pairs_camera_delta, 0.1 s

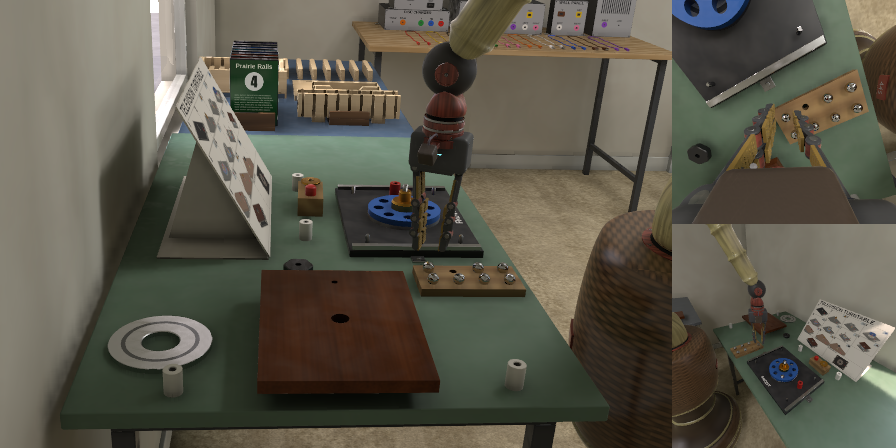R 158 20 1288, -5 92 40, 94 18 -30, 28. Base. Camera 577, 4 -92 -38

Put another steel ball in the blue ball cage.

position x=-4 y=+7 z=-13 rotation rx=-0.6 ry=-1.4 rz=-0.7 | base forward=+0 left=+0 turn_left=+0.0
